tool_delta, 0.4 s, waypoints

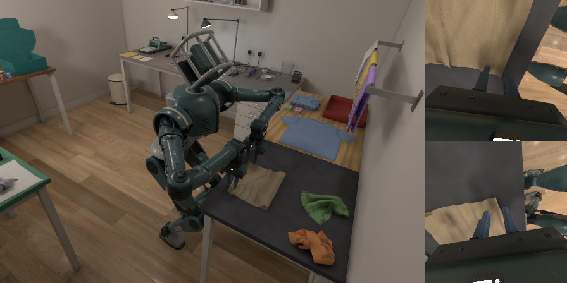R 138 797 825, 1 100 0, -86 1 51, 28. L 255 802 1011, 0 100 1, -86 0 51, 28. Base. Camera 1592, 4 57 82, 100 -6 0

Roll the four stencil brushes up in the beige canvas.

R500501522500500500500 L500500517500500500500 B500500500
